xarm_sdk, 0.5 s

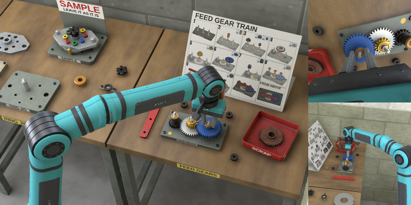R 559 -475 76, 0 0 -100, -1 100 0, 27. Camera -524 -809 1565, 57 29 -77, 36 -93 -8
arm.set_servo_cartesian([558.8, -475.2, 76.0, 179.9, 0.0, -179.3])
arm.set_gripper_position(207)

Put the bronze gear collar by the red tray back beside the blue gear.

arm.set_servo_cartesian([558.7, -475.1, 76.0, 179.9, 0.0, -179.3])
arm.set_gripper_position(339)
